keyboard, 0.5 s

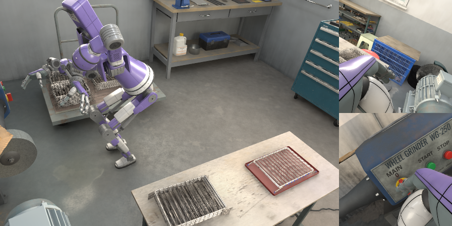R -796 990 1477, 8 47 -88, -100 4 -7, 96, tips 15 -12 123, 21 106 124, 4 106 125, -13 107 122. L -394 797 1038, -31 56 -77, -92 2 38, 96, tips 15 12 123, 21 -106 124, 4 -106 125, -13 -107 122. Base. Camera 1738, 6 60 80, 100 -10 0

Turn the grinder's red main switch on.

B 13 14 1.1
